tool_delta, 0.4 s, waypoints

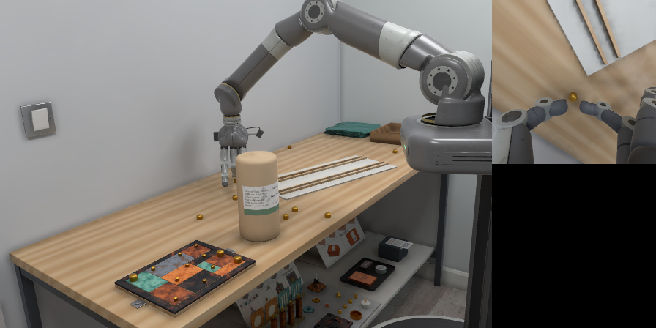R -61 480 1519, 1 100 0, 0 0 -100, 19, tips 0 -22 158, 30 122 159, 0 19 160, -30 125 157. Base. Camera 510, -2 28 96, 100 5 0

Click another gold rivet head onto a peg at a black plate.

R499500513500499501499t500500500i500504496m500500500r500500500 B500500500
